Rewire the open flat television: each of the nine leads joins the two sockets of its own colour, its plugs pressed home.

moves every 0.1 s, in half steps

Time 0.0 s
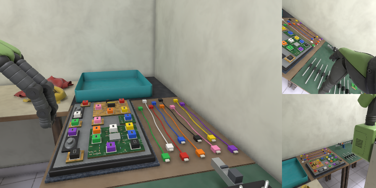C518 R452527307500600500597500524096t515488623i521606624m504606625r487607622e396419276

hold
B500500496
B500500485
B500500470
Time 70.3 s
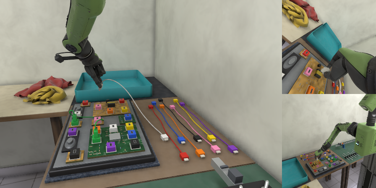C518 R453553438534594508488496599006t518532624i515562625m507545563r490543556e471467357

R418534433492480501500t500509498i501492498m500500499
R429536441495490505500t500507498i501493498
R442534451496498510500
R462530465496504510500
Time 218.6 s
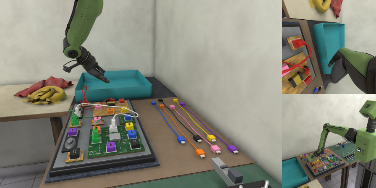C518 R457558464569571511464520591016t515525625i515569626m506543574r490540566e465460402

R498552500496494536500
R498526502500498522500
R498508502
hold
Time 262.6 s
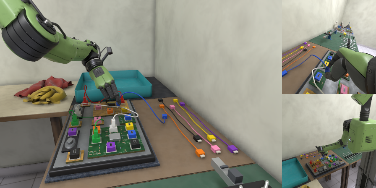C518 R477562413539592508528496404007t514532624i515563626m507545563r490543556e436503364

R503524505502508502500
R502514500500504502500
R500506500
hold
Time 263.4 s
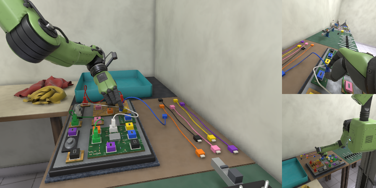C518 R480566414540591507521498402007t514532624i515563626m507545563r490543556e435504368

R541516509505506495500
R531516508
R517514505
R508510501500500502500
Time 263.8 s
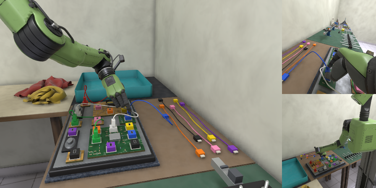C518 R486569415541591508520499402007t514532624i515563626m507545563r490543556e436504372

R502508500
R500506500
R498504500
R496504499
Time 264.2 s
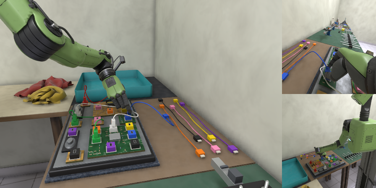C518 R486570415540591507520499402007t515532624i515563626m507545563r490543556e436504373

R494504499t501510497i502490497
R494504499t500512496i502488496
R492504497500500502500t500514496i502486495
R492504497t500515495i502484495
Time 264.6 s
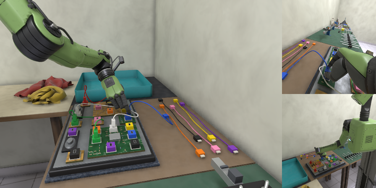C518 R485571415540591507520499402006t516533624i515562625m507545563r490543556e436504373

R492504499t500517494i503483494
R490504498t500518494i503482494
R490504496
hold
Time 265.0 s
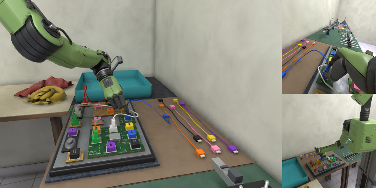C518 R484571415540591508520500402006t516533624i516562625m507545563r490543556e435505372

hold
R500504498
R502504498
hold
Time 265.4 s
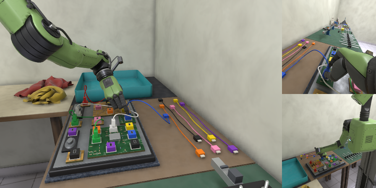C518 R484571415540591508520500402006t516533624i515562625m507545563r490543556e435505372

hold
hold
R500504498t500526489i505474488
Rt501531486i506469485
R500504498498498502500i506468485
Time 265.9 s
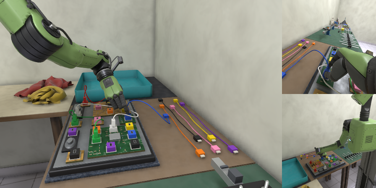C518 R484571415540591508520500402005t516533624i515562625m507545563r490543556e435505372

R501502496495494503500t501532486
R501502494496498501500
R499504494501512496500
R496504499498516498500
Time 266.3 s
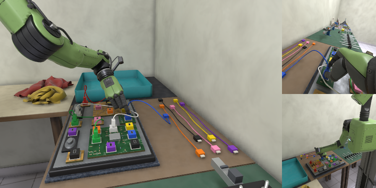C518 R484571414540591507518499402005t515533624i516561625m507545563r490543556e435505372

R499504508493508507500
R503504509490494512500
R501504504489484514500
R500506498499484506500
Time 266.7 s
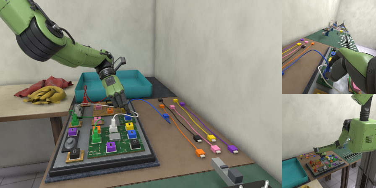C518 R484571415534594501520494402005t514534624i516562625m507545563r490543556e435505376

R496510487512492492500
R496510487510504492500
R501510496493512503500
R502510502491512506500
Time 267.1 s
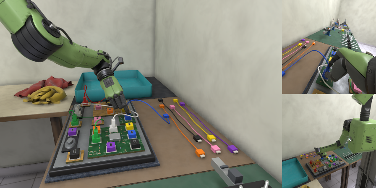C518 R484571415537593504519497402005t514533624i516561625m507545563r490543556e435505375

R498512502504504499500
R494512497511496496500t504532486
R497512495502496502500
R500512498495498505500
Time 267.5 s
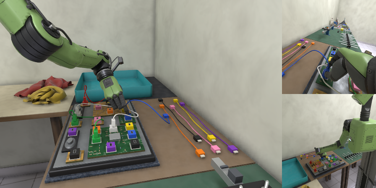C518 R484571415539592506519499402005t515533624i517561625m507545563r490543556e435505374

R502512500495498505500
R502512498
hold
hold
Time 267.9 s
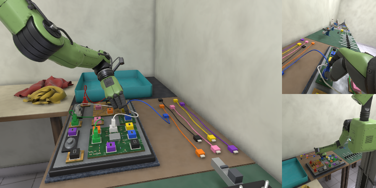C518 R484571415537593504520497402005t515533624i517561625m507545563r490543556e435505374

hold
hold
Rt503534483i505467482
Rt503535483i506466482
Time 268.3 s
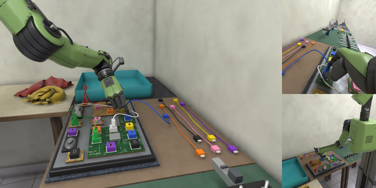C518 R484571415537593504520497402005t515533624i517561625m507545563r490543556e435505374

R500512500502498500500
R498510502504498501500
R502512498495506503500
R505514495489514506500
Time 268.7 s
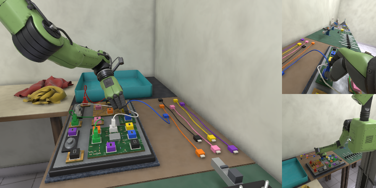C518 R484571415537593504518497402005t515533624i516561625m507545563r490543556e435505375

R501518494496512501500
R495518491507506495500
R497518493504496501500
R502518498494490513500
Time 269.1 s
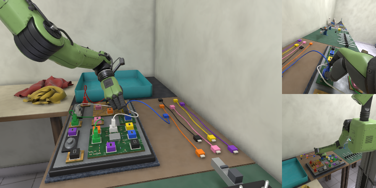C518 R484572415538592503515497401005t515533624i516561625m507545563r490543556e435505376

hold
R501520496500498502500
hold
hold
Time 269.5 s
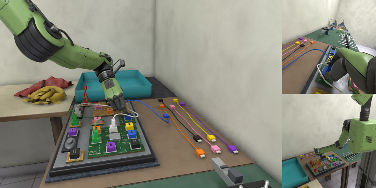C518 R483573415535593502518496402005t515533624i515561625m507545563r490543556e434505376

Rt505535483
hold
hold
hold
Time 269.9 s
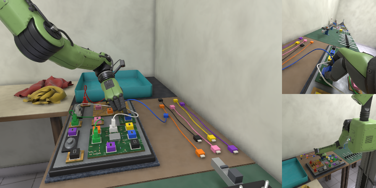C518 R483574415535594502518496402005t515533624i515561625m507545563r490543556e434505376

hold
hold
hold
hold
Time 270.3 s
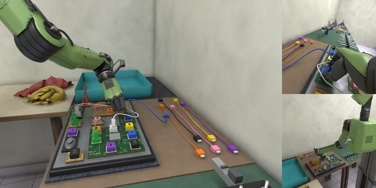C518 R483574415535594503518496402005t515533624i515561625m507545563r490543556e434505376

hold
hold
hold
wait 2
R503504496
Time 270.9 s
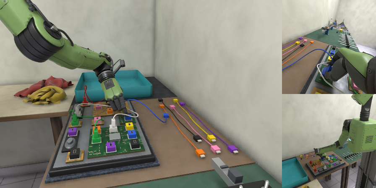C518 R483574415535594503518496402005t515533624i515561625m507545563r490543556e434505376

R502502498t504532486i506469486
R506502501492496509500t503528488i505473488
R508500503485492516500t503526490i505475490
R508500501488492512500t503523491i504476490
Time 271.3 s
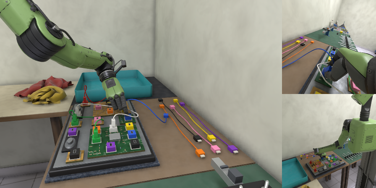C518 R483573415532595500520493402005t515533624i515562625m507545563r490543556e435505379

R508502499t502522492i504477491
Rt503521493i504478492
R506504499i504479492
Rt503520493
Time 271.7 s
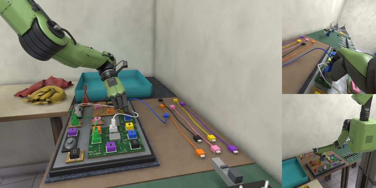C518 R484573415528596497523490403006t514533624i516562625m507545563r490543556e435505380

R508504501i503480493
hold
R506504499500500500500i503480493
Rt504519494
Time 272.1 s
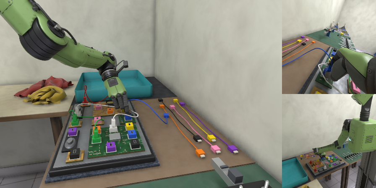C518 R484573415528596497523490403005t514533624i515562626m507545563r490543556e435505380

R502504498
Ri503480493
hold
R504506499
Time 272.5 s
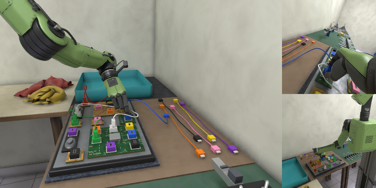C518 R484573415528596497523490403005t514533624i516562626m507545563r490543556e435505380

hold
hold
R502504498
R502502500
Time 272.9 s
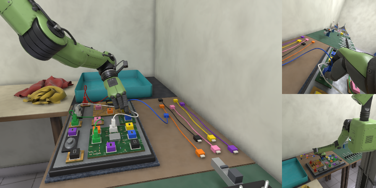C518 R484573415528596497522490403005t514533624i515562626m507545563r490543556e435505380

R504502503493504507500
R506502503488506512500
R504502501492496509500
R503502496497488506500
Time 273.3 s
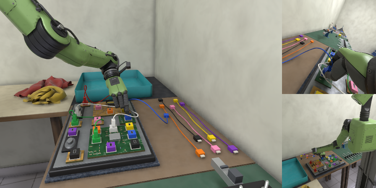C518 R484573415523597491522486404005t515534624i515563626m507545563r490543556e435504384

R503504494501486504500
R501504494
R500504500500506500500
R499504504498518498500
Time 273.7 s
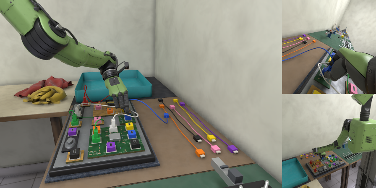C518 R484573415522597493528487405006t516533624i515562626m507545563r490543556e435504383

R501504506499524496500
R503504507499522496500
R503502505498514498500t501518494
R504504503
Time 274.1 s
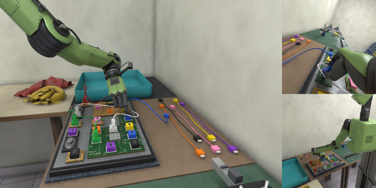C518 R484573416523597488512485402005t515534624i515563626m507545563r490543556e435504389

R504504499502492502500
R505504495504482503500
R503506492504478503500
R501508494501484504500
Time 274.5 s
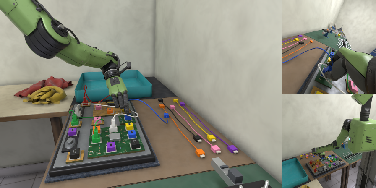C518 R484573415523597491522486403005t515534624i515563626m507545563r490543556e435504385

R501508496500500500500
R500508500498512498500
R502508500
R504508499500500500500
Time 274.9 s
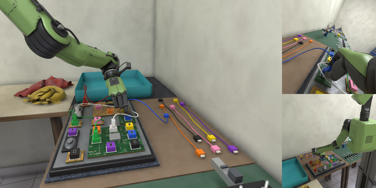C518 R484573415523597490519486403005t515534624i515563626m507545563r490543556e435504386

hold
hold
R502504498
R500502500
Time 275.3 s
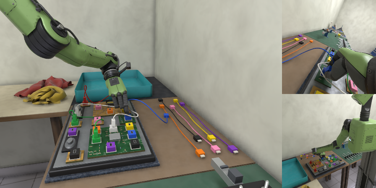C518 R484573415523597490520486403005t515534624i515563626m507545563r490543556e435504385

R500500500
R500500500
R500496500
R500490500
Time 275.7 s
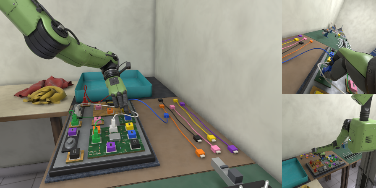C518 R484573415523597490520486403005t515534624i515563626m507545563r490543556e435504385

R500484500498500498500t501516495i503482494
R498478500501498496500t500511497i502488497
R483474493513494482500t500509497i501490497
R466472484530490471500
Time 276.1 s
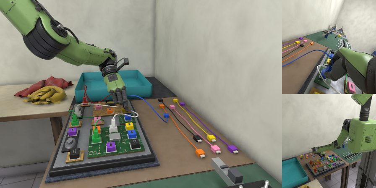C518 R484569416526596492521486403006t515533625i516563626m507545563r490543556e436505379

R467478482526490478500t501511497i502488496
R478488488512496492500t501514496i502486496
R488498498t501513496i502487496
R493502503t501510497i501490497
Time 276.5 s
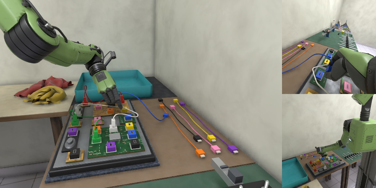C518 R478565413538592507524497403006t514533624i515562626m507545563r490543556e435504367

hold
hold
hold
hold
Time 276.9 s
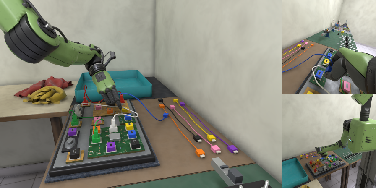C518 R478565413538592507524497403006t514532624i515562626m507545563r490543556e435504367

hold
hold
hold
R508476489499496496500
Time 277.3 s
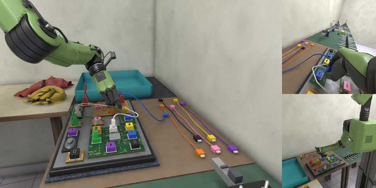C518 R478565413538592506524497403006t514532624i515562626m507545563r490543556e435504367

R522452478496492489500
R546448455486492485500
R568456435479498482500
R581468423475504481500
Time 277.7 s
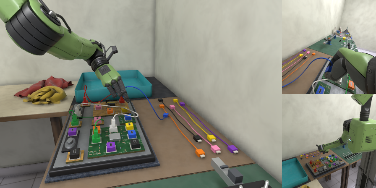C518 R485556406545589502528488405006t514532624i515562626m507545563r490543556e442498361

R585476420474508483500
R585480420476512484500
R586482418476514484500t502512497i502489497
R586482418480516486500t502514496i502487496
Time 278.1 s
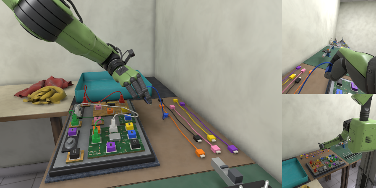C518 R506551386556580481517466408006t514532624i515562626m507545563r490543556e449491359

R583482421484518487500t502516495i502485495
R568484435488514488500t503518494i503483494
R549486450493510493500t503519493i503481493
R525492472497506495500t503520493
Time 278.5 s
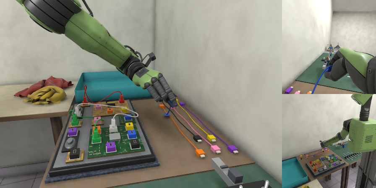C518 R521548371560573467504456410006t515533624i515562626m507545563r490543556e453487361

Rt502517494i503483494
Rt502511497i502489497
Rt501510498i501491498
hold
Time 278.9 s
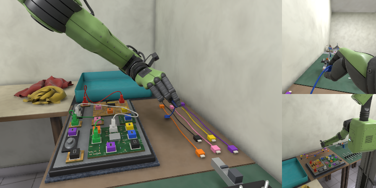C518 R522547370560572466503456410006t515533624i516562626m507545563r490543556e453487361

R500506500t501510497i501490497e500506500
R500518500e500518500
R500532500e500532500
R500546502e498542502
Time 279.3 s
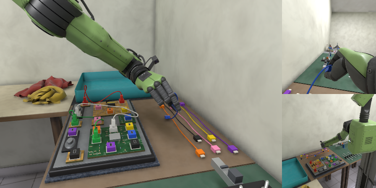C518 R522551370560573466503456410006t515532625i515563626m507545563r490543556e453490361

R500554502e498548502
R500554502e498548502
R500548502e500546500
R500546502e500544500
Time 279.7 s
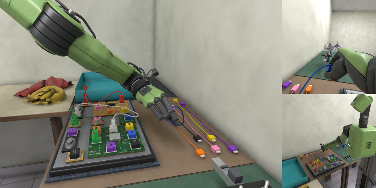C518 R522562370560573467503457410006t515532624i515563626m507545563r490543556e452501362

R500546502e500544500
R500546500e500544500
R500544500e500544498
R500534502e502540498
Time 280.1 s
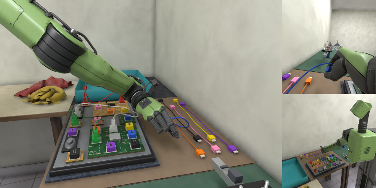C518 R522572370560573467503457410006t515532624i515563626m507545563r490543556e453511361

R500520502e502526498
hold
hold
hold
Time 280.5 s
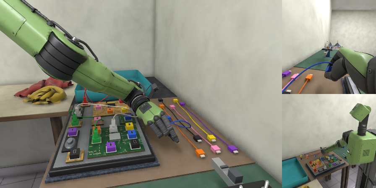C518 R522575370560573466503456410006t515532624i515563626m507545563r490543556e453514361

hold
R500500500495494507500
R502498500487488518500
R504498503478482533500
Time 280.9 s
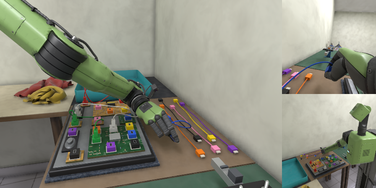C518 R522574370557575466510452413006t515532624i515563626m507545563r490543556e453513361

R504502503470476543500
R504504503467470549500
R504504503467470549500
R504502503465470549500
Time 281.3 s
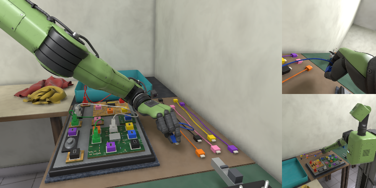C518 R523575370540582458539444428006t515532624i515563626m507545563r490543556e454512359

R504504503465470549500
R503504505465468547500
R501506504465468547500
R501506504465468547500
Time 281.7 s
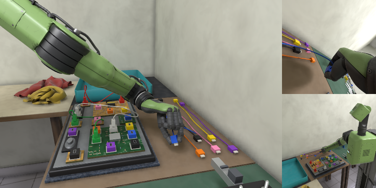C518 R523576370520579442577451459006t515532624i515563626m507545563r490543556e455510359

R502506502463468546500
R502506502463468546500
R501508504466468545500
R501508504469470539500
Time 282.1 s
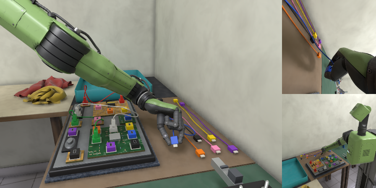C518 R523577370510566426596474490006t515532624i515563626m507545563r490543556e456510359

R499508504474474534500
R500508502481482525500
R500510502489490516500
R500510500497496508500
